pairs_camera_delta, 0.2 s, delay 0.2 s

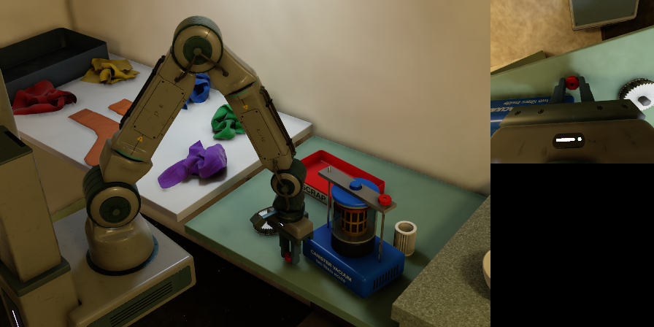R 107 218 1488, 5 84 54, -61 -40 68, 25. Base. Camera 1792, -5 -84 -54

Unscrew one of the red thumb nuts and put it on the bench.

position x=+0 y=+6 z=+4 grip=-5 | base forward=+0 left=+0 turn_left=+0.0
